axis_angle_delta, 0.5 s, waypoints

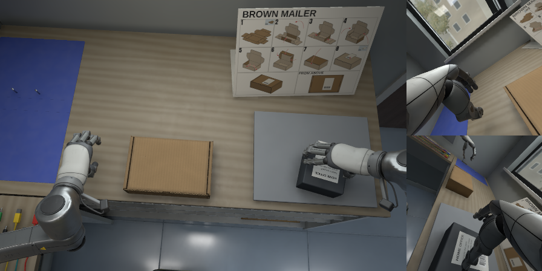R 612 -445 1001, 7 5 -100, 40 91 8, 104, tips 9 -10 133, 25 107 136, 6 113 136, -11 113 132. L 605 191 1028, 38 4 -93, -92 -8 -38, 45, tips 14 -20 134, 25 -81 136, 7 -81 135, -11 -82 131. Base. Camera 378 -117 1882, 33 2 -94, 6 -100 0

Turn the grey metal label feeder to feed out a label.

right position: 0.2 -1.9 -0.5; rotation: -0.26 0.32 0.91 12.0; thumb: 0.0 0.1 0.0; index: 0.0 0.5 -0.2; middle: 0.0 0.0 0.0; ring: 0.0 0.0 0.0
left position: 0.0 0.0 0.0; rotation: -0.98 0.14 -0.14 0.1; gripper: 4.5; thumb: -0.1 0.0 0.0; index: 0.0 0.0 0.0; middle: 0.0 0.0 0.0; ring: 0.0 0.0 0.0
base: 0.0 0.0 0.0
